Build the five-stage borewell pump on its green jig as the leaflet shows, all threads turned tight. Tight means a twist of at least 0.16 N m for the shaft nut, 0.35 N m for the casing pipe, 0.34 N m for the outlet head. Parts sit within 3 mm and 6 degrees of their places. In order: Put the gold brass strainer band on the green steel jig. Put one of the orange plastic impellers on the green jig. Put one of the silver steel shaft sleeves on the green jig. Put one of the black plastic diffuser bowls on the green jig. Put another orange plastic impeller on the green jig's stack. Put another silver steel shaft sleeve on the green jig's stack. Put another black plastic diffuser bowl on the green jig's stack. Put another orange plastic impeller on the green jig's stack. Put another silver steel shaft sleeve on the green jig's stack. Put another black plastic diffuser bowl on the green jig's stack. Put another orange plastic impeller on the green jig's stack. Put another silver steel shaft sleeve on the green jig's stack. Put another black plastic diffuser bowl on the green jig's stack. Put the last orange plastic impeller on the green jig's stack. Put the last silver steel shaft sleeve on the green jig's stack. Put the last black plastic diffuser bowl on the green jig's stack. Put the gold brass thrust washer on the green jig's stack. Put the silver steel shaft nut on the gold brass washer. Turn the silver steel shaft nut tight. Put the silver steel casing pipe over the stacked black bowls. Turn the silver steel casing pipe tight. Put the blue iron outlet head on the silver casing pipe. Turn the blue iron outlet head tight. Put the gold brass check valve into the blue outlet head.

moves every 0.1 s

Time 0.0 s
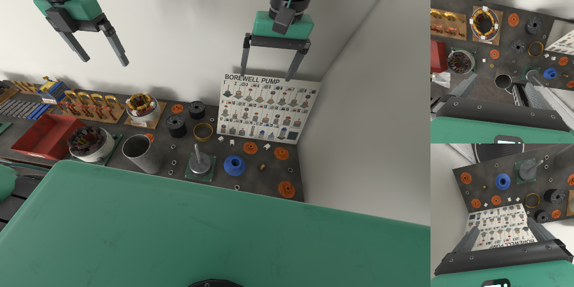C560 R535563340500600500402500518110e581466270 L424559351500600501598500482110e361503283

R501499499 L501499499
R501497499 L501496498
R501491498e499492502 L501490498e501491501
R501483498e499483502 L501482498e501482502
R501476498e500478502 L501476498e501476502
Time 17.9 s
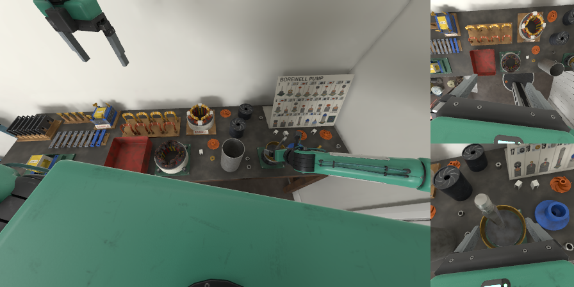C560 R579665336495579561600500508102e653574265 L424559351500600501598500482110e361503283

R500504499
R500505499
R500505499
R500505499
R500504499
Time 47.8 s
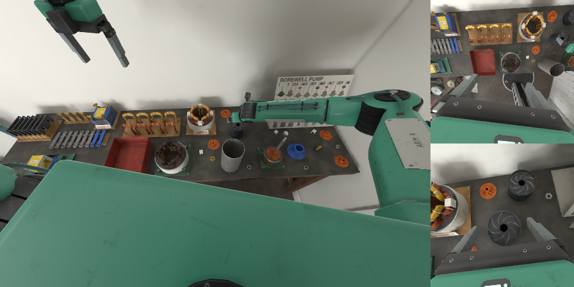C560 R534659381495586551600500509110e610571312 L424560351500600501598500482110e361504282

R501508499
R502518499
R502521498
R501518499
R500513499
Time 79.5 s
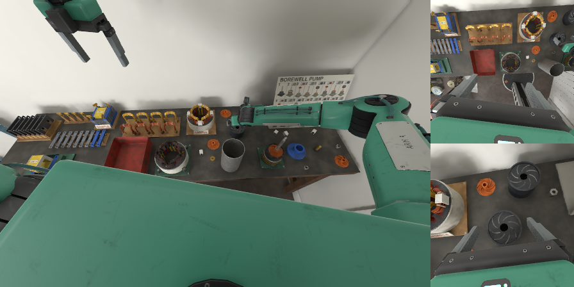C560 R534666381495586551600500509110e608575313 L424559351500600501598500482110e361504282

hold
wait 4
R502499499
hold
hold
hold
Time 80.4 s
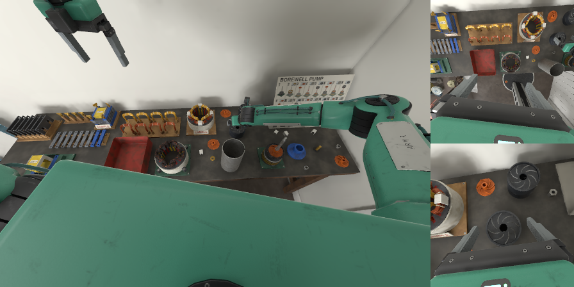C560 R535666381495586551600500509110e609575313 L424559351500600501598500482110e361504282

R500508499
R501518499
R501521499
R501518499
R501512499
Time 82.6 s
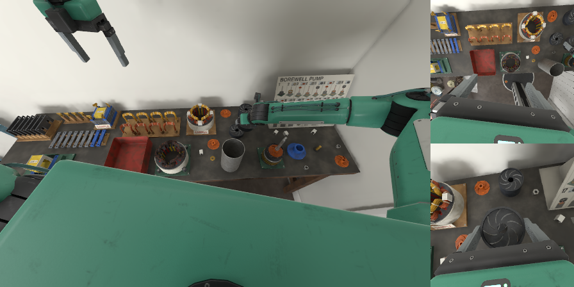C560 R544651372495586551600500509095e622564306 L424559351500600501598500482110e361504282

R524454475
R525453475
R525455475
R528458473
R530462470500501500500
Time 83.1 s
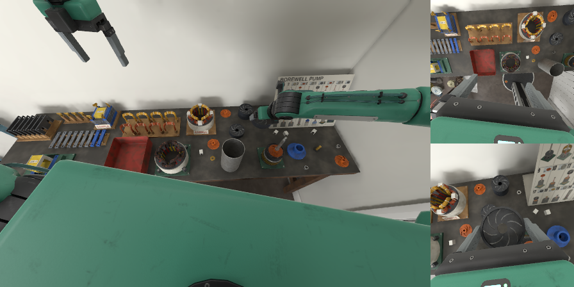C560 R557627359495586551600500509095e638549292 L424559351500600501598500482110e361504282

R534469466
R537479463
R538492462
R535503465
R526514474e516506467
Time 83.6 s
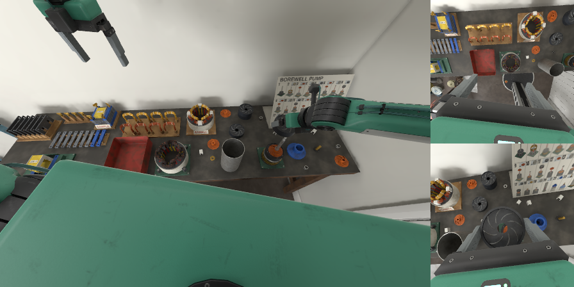C560 R575619341496586552600500509095e654547267 L424559351500600501598500482110e360504283

R515519484
R506517492
R502512497
R500506499
hold
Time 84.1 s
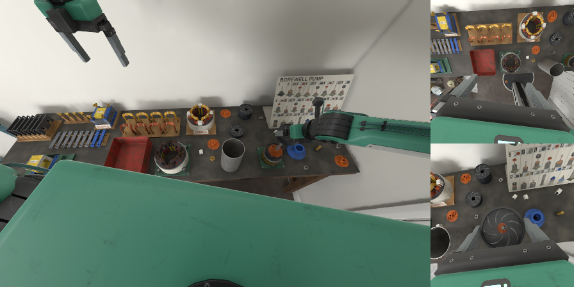C560 R579627337496586551600500508095e656550262 L424559351500600501598500482110e361504283

hold
hold
hold
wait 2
R499499499
hold
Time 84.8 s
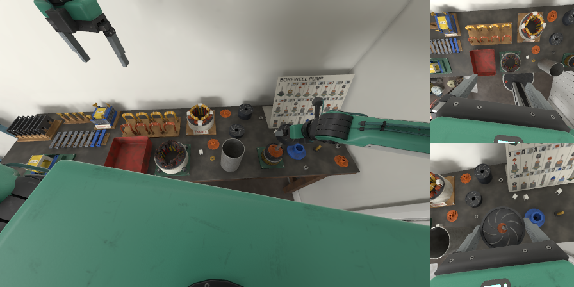C560 R579627337496586551600500508095e656550263 L424559351500600501598500482110e360504283

hold
hold
R500512499
R500525500
R500536499
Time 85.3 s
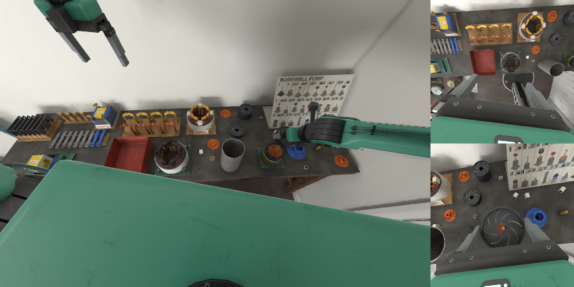C560 R578634338496586551600500508095e655552264 L424559351500600501598500482110e361504283

R501540499
R500540498
R500537498
R500533498
R500528499
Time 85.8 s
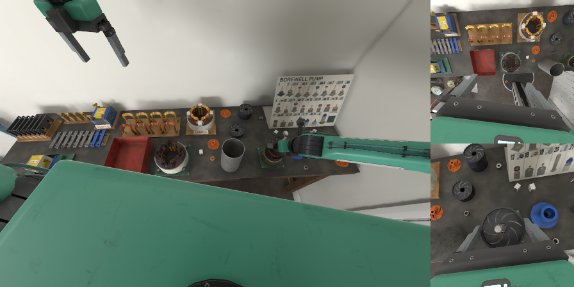C560 R579654337496586551600500508095e653563269 L424559351500600501598500482110e360504283

R500522499
R500517499
R500511498
R500506499
hold
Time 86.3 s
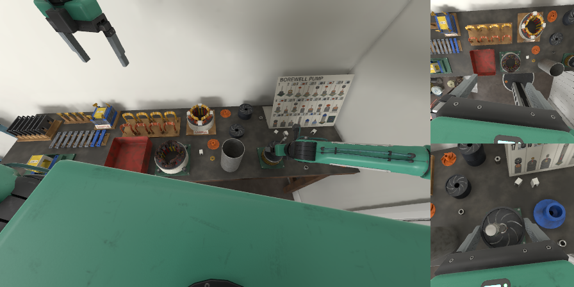C560 R579661338496586551600500508095e652568270 L424559351500600501598500482110e360504283

R500500499
hold
hold
R500499499
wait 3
R500499499500500500511
hold
hold
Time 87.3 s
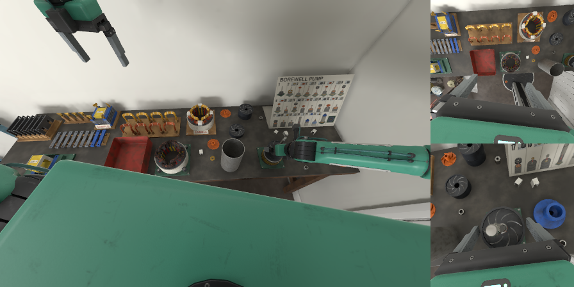C560 R578661337496586551600500508106e652568270 L424559351500600501598500482110e360504283

hold
R500495499
R500483499
R501469499500502500500
R501456500500506500500
R500450499500509500500
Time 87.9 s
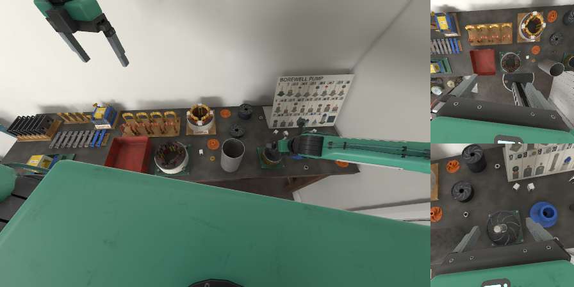C560 R579650338498586551600500505106e653563268 L424559351500600501598500482110e360504283

R501447499500511500500
R506450499500511500500
R517454499500512500500
R530467498500512500460e509483477 Le501500502
R542490496500511500460e511492470
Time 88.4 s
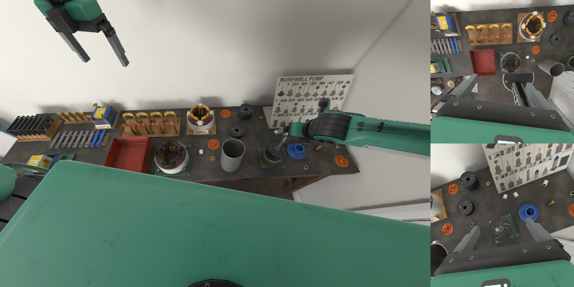C560 R586626337508586551599500484096e657552261 L424559351500600501598500482110e361504283

R549509496500511500460
R551520496500512500463
R549523496500512499500
R548523496500512499500
R548523496500512500500
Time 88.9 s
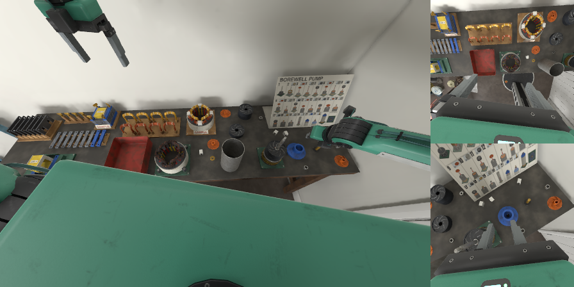C560 R611635336519586548593500463038e661556246 L424559351500600501598500482110e360504283

R548523495500512500500
R548522495501512500500
R549522496501512499500
R548523496500511499500e501502494
R547522496500511500500e500502497
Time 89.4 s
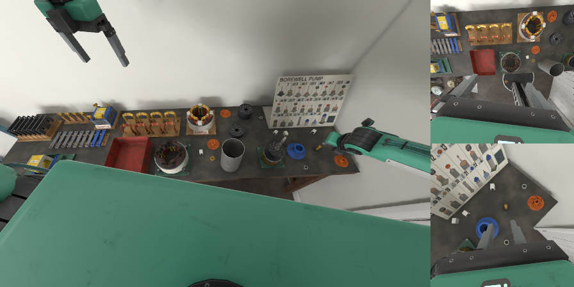C560 R637648334529586543583500444038e662558238 L424559351500600501598500482110e360504283

R548522496500512500500e500502499
R548522496500512500500
R547522496500512499500
R546523496500512499500
R545524496500511500500
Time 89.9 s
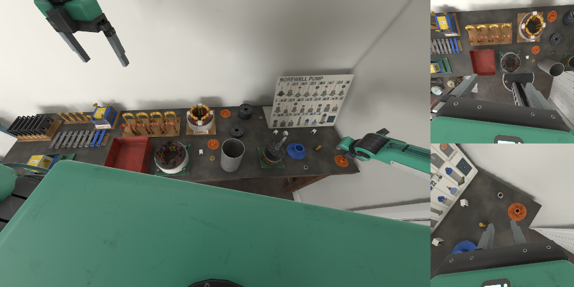C560 R662660332537586535569500428038e662560238 L424559351500600501598500482110e360504283

R540525496500510500500
R531525496500509499500
R520524497500506499500
R511520498501504500500
R503513499e497504513
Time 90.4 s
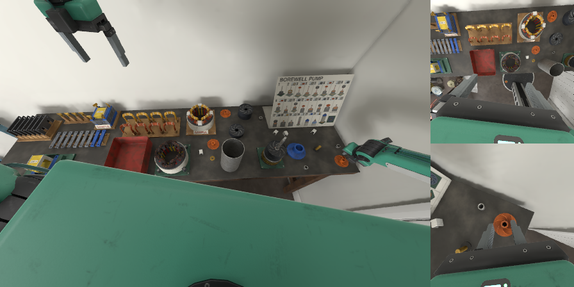C560 R677673331542586530558500419038e660565244 L424559351500600501598500482110e360504283

R500507499e498501510
Re499501506
R499501499
hold
hold
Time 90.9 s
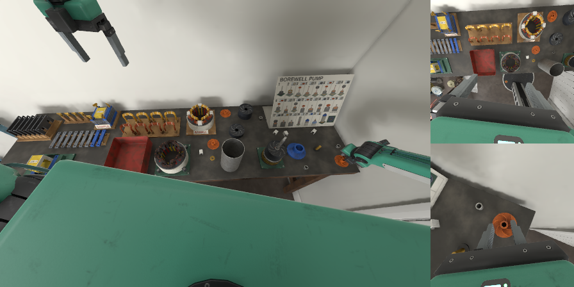C560 R677676331542586530558500418038e660565246 L424559351500600501598500482110e360504283

hold
R502504500500507500500
R504510500500513499500
R505515500500515499500
R504516500500513500500
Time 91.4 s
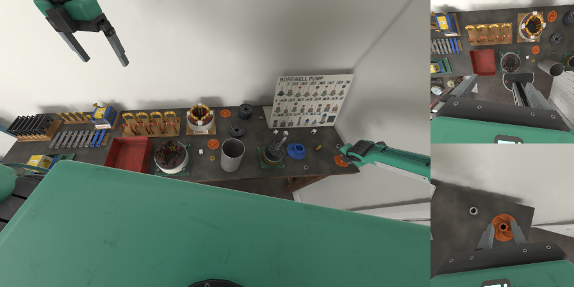C560 R679681331547586522543500410038e659568251 L424559351500600501598500482110e360504283

R503513500500508500500
R501508500500503500500
R499504499
hold
hold
R500499499500500500472
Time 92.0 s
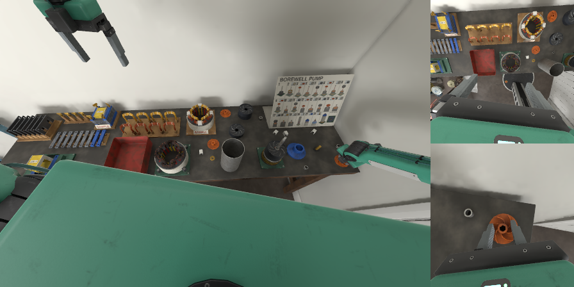C560 R680684331547586520539500408038e657571255 L424559351500600501598500482110e360504283

hold
hold
hold
hold
hold
R494486499
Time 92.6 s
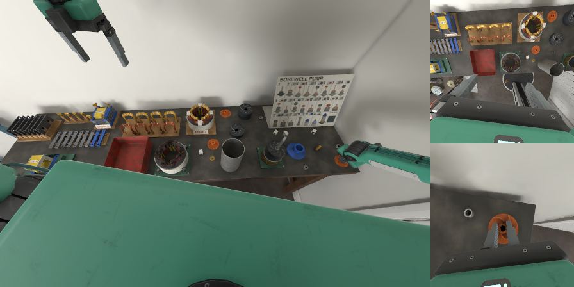C560 R680684331547586520539500408019e657571254 L424559351500600501598500482110e360504283

R487472500500499500500
R474464501500493500500
R462465501500486500500
R454467502500482500500
R451469503500481500500e503489490
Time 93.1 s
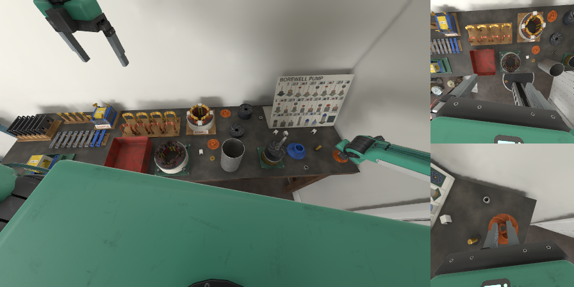C560 R665668332544586528554500416019e660564246 L424559351500600501598500482110e360504283

R449470504500481500500e502489494
R450472503500482500500
R450472503500482501500
R449471503500481501500
R450471502500481500500
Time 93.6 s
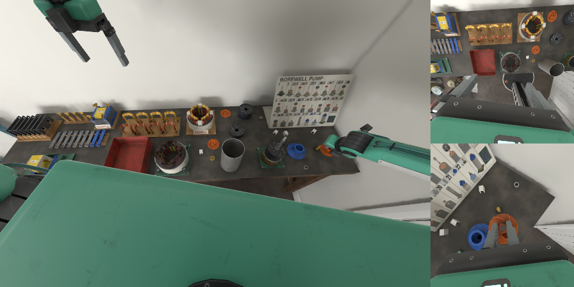C560 R638653334532586541579500438019e661559242 L424559351500600501598500482110e360504283

R449471502500481500500
R450471503500482501500e499490509
R449471503500481501500e498491511
R449470503500481500500e498492513
R449471502500481500500e498493516
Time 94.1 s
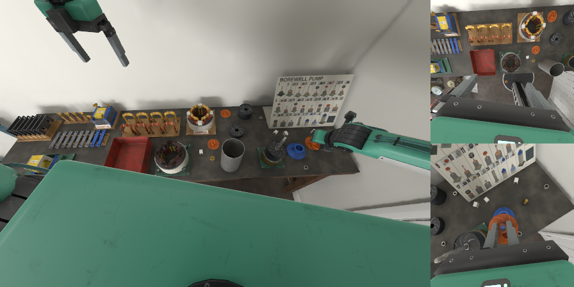C560 R612639336516586549595500469019e661556245 L424559351500600501598500482110e360504283

R449470502500481500500e495490519
R449472502500481500500
R450474502500482501500
R454480502500484501500
R464493501500488500500
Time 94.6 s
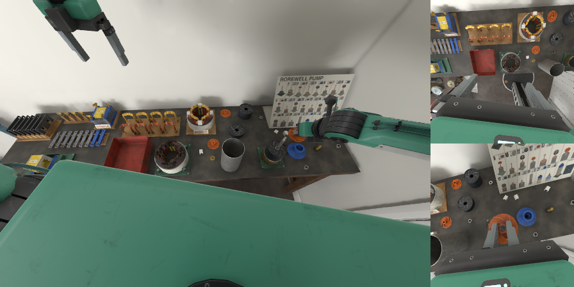C560 R586624338499586551600500501019e658550257 L424559351500600501598500482110e361504283

R474505500500491500500
R486510499
R496509499
R500505499
hold
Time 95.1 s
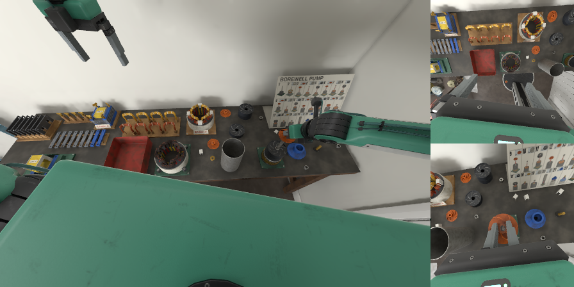C560 R579628338495586551600500509019e656552262 L424559351500600501598500482110e360504283

hold
hold
R500501498
R501503498
R501504498
R501505498
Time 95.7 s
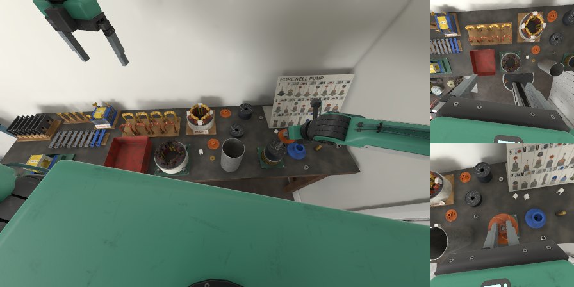C560 R579629338495586551600500509019e656553263 L424559351500600501598500482110e360504283

R500505499
R500505499
R499505499
R500505499
R500505499
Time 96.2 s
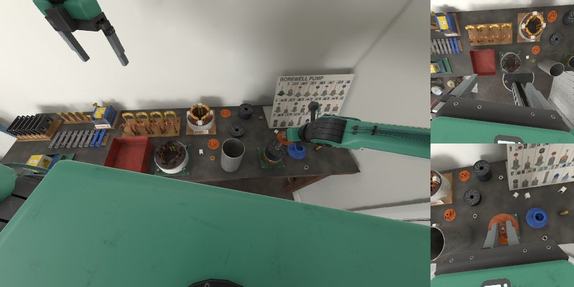C560 R579632338495586551600500509019e656554263 L424559351500600501598500482110e361504283

R500505499
R500505499
R500505499
R500505498
R500505498e499500503
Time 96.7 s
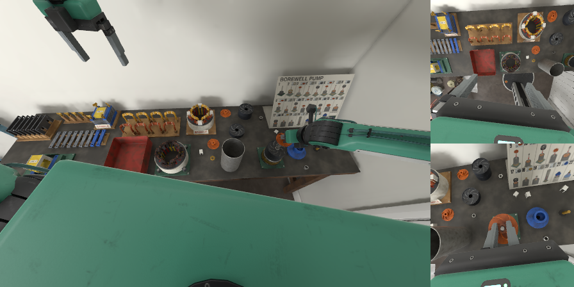C560 R579635338496586551600500509019e655556264 L424559351500600501598500482110e360504283

R500505499e499500503
R500503499e500500502
Re499500502
hold
hold
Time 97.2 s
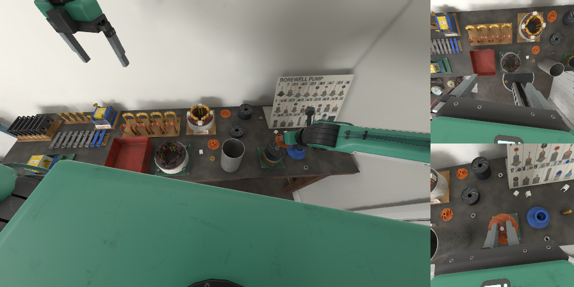C560 R579638338495586551600500509019e655556265 L424560351500600501598500482110e360504283

hold
hold
R500511499
R500522499
R500529499
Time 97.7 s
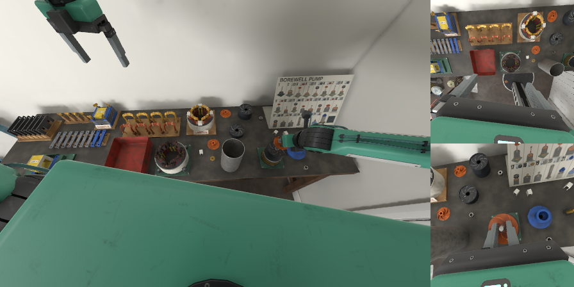C560 R579644338496586551600500509019e655559266 L424560351500600501598500482110e360504283

R501529499
R501527498
R500521498
R500513499
R500507499
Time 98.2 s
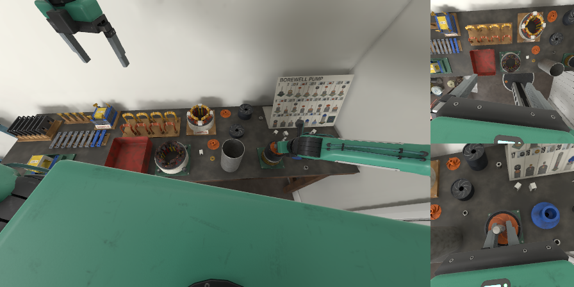C560 R579655338495586551600500509019e653566268 L424560351500600501598500482110e360504283

R500503499
R500501499
hold
hold
R500500499500500500511
hold
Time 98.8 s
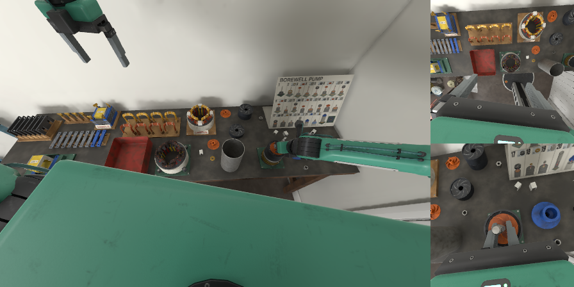C560 R579656338496586551600500509028e653566268 L424560351500600501598500482110e360504283

hold
hold
R500493499500500500506
R500480499
R500465499500502500500
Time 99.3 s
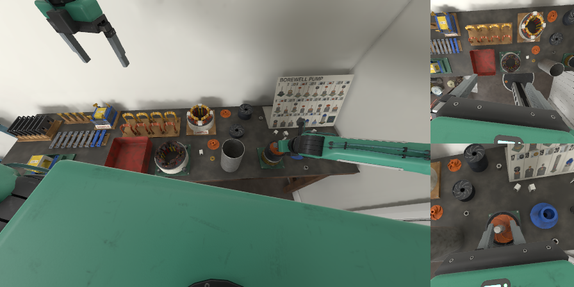C560 R579651338496586551600500509036e653564267 L424560351500600501598500482110e360504283

R500454499500506500500e504476497
R502448498500510500500
R506448497500511500500
R517461494500512500500
R532486489500512500500
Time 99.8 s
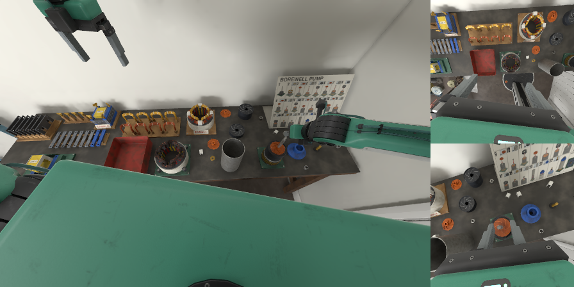C560 R584627336505586551600500490036e656553262 L424559351500600501598500482110e361504283

R542508485500512500500
R543524484500512500500
R541532485500512500500
R540535485500512500500
R539534485500512499500e504508480
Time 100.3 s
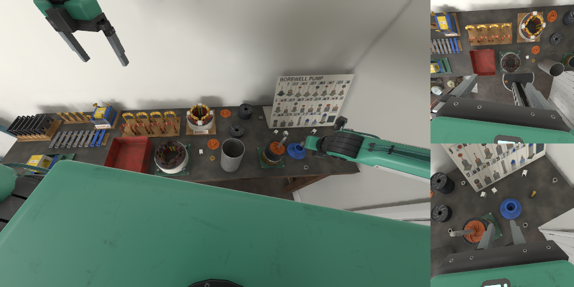C560 R605642328516586549595500469036e661558246 L424559351500600501598500482110e360504283

R539535485500512499500e503506484
R535537486500511500500e501508490
R530541488500512500500e500510499
R524543491500512500500
R515542494501510500500
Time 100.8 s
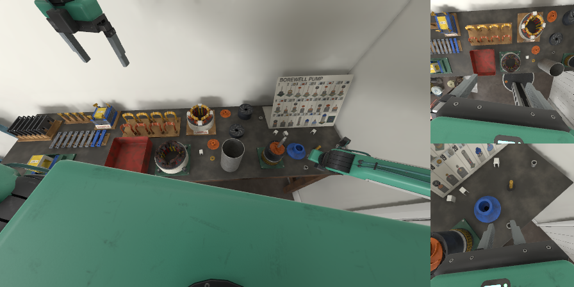C560 R622664323526586544586500449036e661563242 L424559351500600501598500482110e360504283

R508538495500508499500
R504530497500506499500
R501522498
R500513498500501500500
R499507499
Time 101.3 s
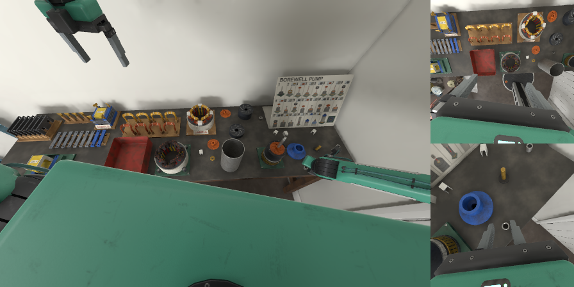C560 R623677322529586542582500443036e659570249 L424560351500600501598500482110e360504283

hold
R500500500
hold
hold
hold
R503507499
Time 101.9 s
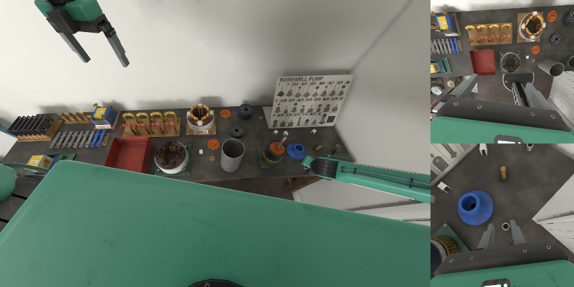C560 R623677322529586542582500443036e659571249 L424560351500600501598500482110e360504283

R505515499
R505518499
R503516499
R501511499
R500506499
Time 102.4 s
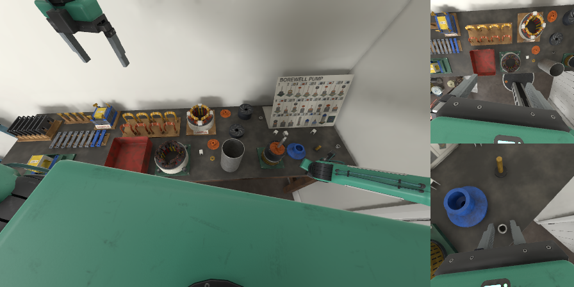C560 R625686322529586542582500443036e658574251 L424560351500600501598500482110e360504283

R499502499
hold
hold
R500499499500500500475
hold
hold
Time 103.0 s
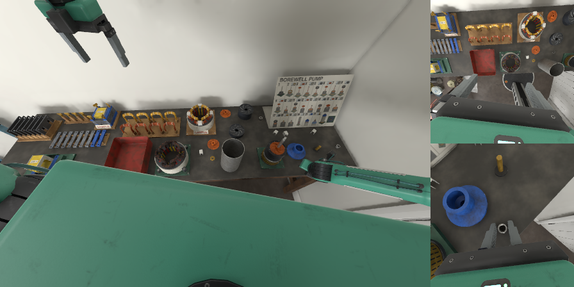C560 R625686322529586542583500443020e657575252 L424560351500600501598500482110e360504283

hold
hold
hold
R497486501
R493472502e504486497
R484461505500494500500e504483496
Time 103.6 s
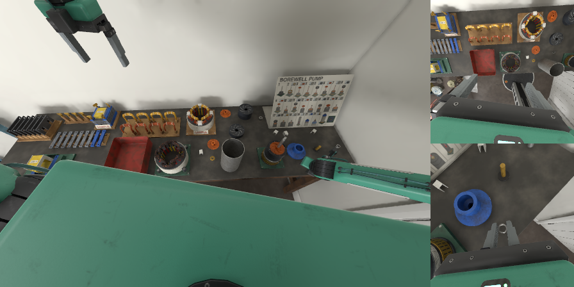C560 R623678323529586542583500444020e658572251 L424559351500600501598500482110e360504283

R476457507500489500500e504483495
R470456509500486500500e503483498
R468457510500485500500e502484501
R466458511500484501500e501486502
R465457511500484501500e500484506
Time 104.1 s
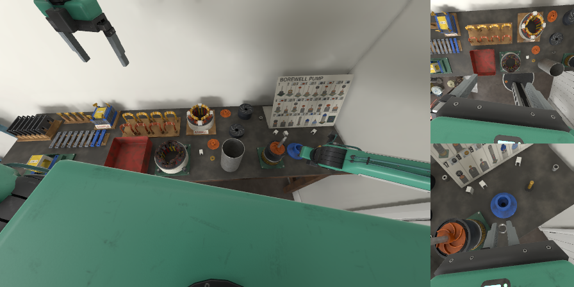C560 R607656328516586548595500468020e660563249 L424559351500600501598500482110e360504283

R465457511501484500500
R466457510501484500500
R466457510500485500500
R466459510500485500500
R467463510500486500500
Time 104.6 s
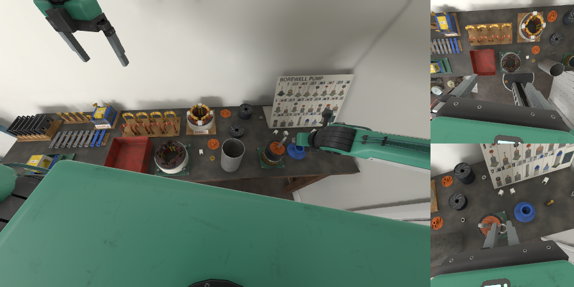C560 R589634334502586552600500496020e659555254 L424559351500600501598500482110e360504283

R469467510500487500500
R474481508500490500500
R480496505500493501500
R490505502
R497507500
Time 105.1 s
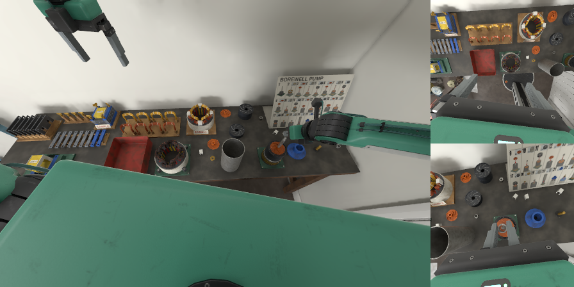C560 R579628337495586551600500509020e656551262 L424559351500600501598500482110e361504283

R500505499
Re498496504
hold
hold
R500500499
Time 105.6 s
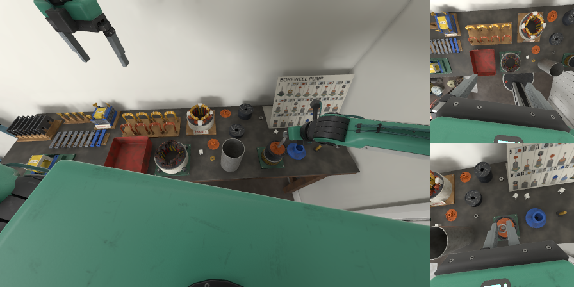C560 R579630337495586551600500509020e656551263 L424559351500600501598500482110e360504283

R500501499
R501503499
R501505499
R500505499
R499505499
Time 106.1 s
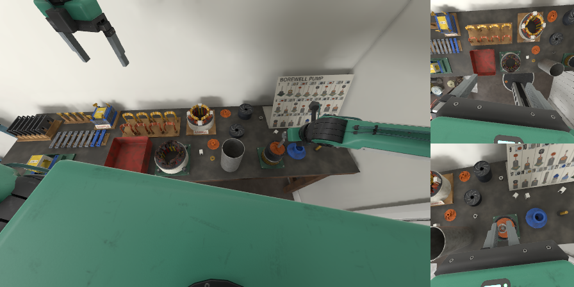C560 R579632337495586551600500509020e656552264 L424559351500600501598500482110e360504283

R500505499
R500505499
R500505499
R500505499
R500506499
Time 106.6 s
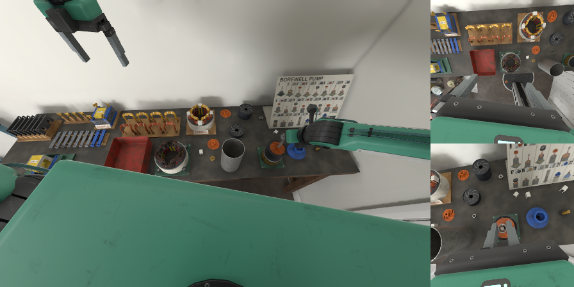C560 R579635338495586551600500509020e655553264 L424559351500600501598500482110e360504283

R500505499
R500505499
R500505498
hold
R500501499
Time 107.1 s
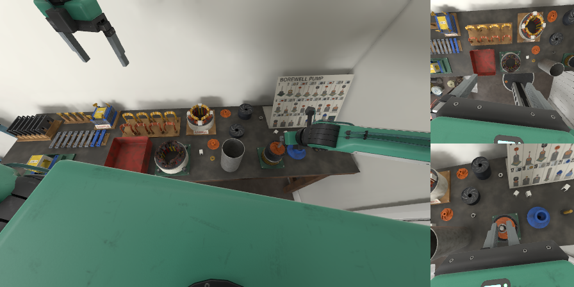C560 R579638337495586551600500509020e655555265 L424559351500600501598500482110e360504283

hold
hold
R500509499
R500518499
R500524499
